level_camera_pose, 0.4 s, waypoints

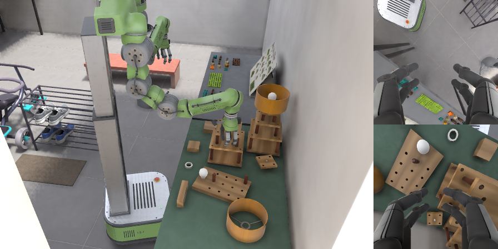R 215 1019 1254, 0 100 1, -21 -1 98, 28, tips 18 -22 147, 18 23 146, -18 22 146, -18 -22 147. L -148 963 2072, 0 100 0, -53 0 85, 69, tips 18 43 147, 18 -43 147, -18 -43 146, -18 43 147. Base. Camera 1228, 1 59 81, 100 -1 0
R554755564500600501479499598028t500500500i500500500m500500500r500500500 L463741768500600500447500585069t500500500i500500500m500500500r500500500 B500500500

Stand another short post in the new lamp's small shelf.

R542781541500600500479500598029m500500501 L463741768500600500447500585070i500500499r500499499
